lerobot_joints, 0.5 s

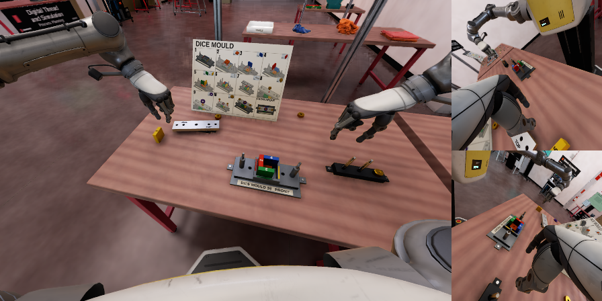R joints 63 117 -57 129 142 -58 -54, 407 -399 152, 0 0 -100, 30 95 0, 37, tips 13 14 134, 16 87 135, 7 47 80, -11 43 71. L joints 86 62 -70 96 134 -79 -68, 588 170 130, -1 -1 -100, 49 87 -1, 14, tips 15 -29 134, 17 -72 136, 7 -47 80, -11 -44 71. Torso joints 633. Base. Camera 131 -9 467, 64 -7 -77, -10 -99 0
{"right_j1.pos": 62.8, "right_j2.pos": 117.3, "right_j3.pos": -57.5, "right_j4.pos": 128.6, "right_j5.pos": 141.6, "right_j6.pos": -57.8, "right_j7.pos": -53.7, "right_grip.pos": 36, "right_thumb_x.pos": 12.6, "right_thumb_y.pos": 13.7, "right_thumb_z.pos": 133.7, "right_index_x.pos": 16.3, "right_index_y.pos": 87.1, "right_index_z.pos": 135.2, "right_middle_x.pos": 6.7, "right_middle_y.pos": 46.6, "right_middle_z.pos": 80.2, "right_ring_x.pos": -10.7, "right_ring_y.pos": 43.2, "right_ring_z.pos": 71.5, "left_j1.pos": 86.2, "left_j2.pos": 61.9, "left_j3.pos": -70.2, "left_j4.pos": 96.3, "left_j5.pos": 134.4, "left_j6.pos": -78.8, "left_j7.pos": -68.3, "left_grip.pos": 13, "left_thumb_x.pos": 15.1, "left_thumb_y.pos": -29.4, "left_thumb_z.pos": 133.9, "left_index_x.pos": 16.6, "left_index_y.pos": -72.4, "left_index_z.pos": 135.7, "left_middle_x.pos": 7.0, "left_middle_y.pos": -46.8, "left_middle_z.pos": 80.0, "left_ring_x.pos": -10.6, "left_ring_y.pos": -43.5, "left_ring_z.pos": 71.1, "t1.pos": 632.7, "forward.pos": 0.0, "left.pos": 0.0, "turn_left.pos": 0.0}

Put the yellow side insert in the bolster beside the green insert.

{"right_j1.pos": 62.9, "right_j2.pos": 117.4, "right_j3.pos": -57.4, "right_j4.pos": 128.6, "right_j5.pos": 141.6, "right_j6.pos": -58.0, "right_j7.pos": -53.7, "right_grip.pos": 36, "right_thumb_x.pos": 12.4, "right_thumb_y.pos": 13.9, "right_thumb_z.pos": 133.7, "right_index_x.pos": 16.3, "right_index_y.pos": 86.9, "right_index_z.pos": 135.2, "right_middle_x.pos": 6.7, "right_middle_y.pos": 46.6, "right_middle_z.pos": 79.5, "right_ring_x.pos": -10.7, "right_ring_y.pos": 43.2, "right_ring_z.pos": 71.1, "left_j1.pos": 82.2, "left_j2.pos": 65.1, "left_j3.pos": -72.3, "left_j4.pos": 93.0, "left_j5.pos": 130.9, "left_j6.pos": -73.3, "left_j7.pos": -67.1, "left_grip.pos": 13, "left_thumb_x.pos": 15.4, "left_thumb_y.pos": -29.2, "left_thumb_z.pos": 133.9, "left_index_x.pos": 16.5, "left_index_y.pos": -72.2, "left_index_z.pos": 135.7, "left_middle_x.pos": 6.8, "left_middle_y.pos": -47.0, "left_middle_z.pos": 79.4, "left_ring_x.pos": -10.6, "left_ring_y.pos": -43.6, "left_ring_z.pos": 71.0, "t1.pos": 631.8, "forward.pos": 0.0, "left.pos": 0.1, "turn_left.pos": 0.0}
